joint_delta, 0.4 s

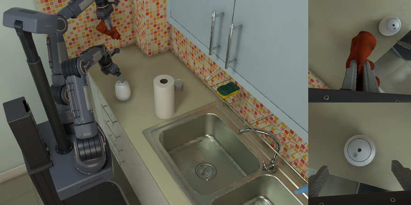R joints -79 61 -29 72 4 53 38, 369 275 180, 32 12 -94, 34 -94 0, 109. L joints 28 14 9 56 -13 98 -72, 437 459 385, 12 -11 -99, -75 -66 -2, 9. Torso joints 575. Base. Camera -69 -1154 1339, 31 66 -68, 89 -46 -4

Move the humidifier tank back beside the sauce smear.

R509513504498502487497500 L500500500500500500502496 B500500500
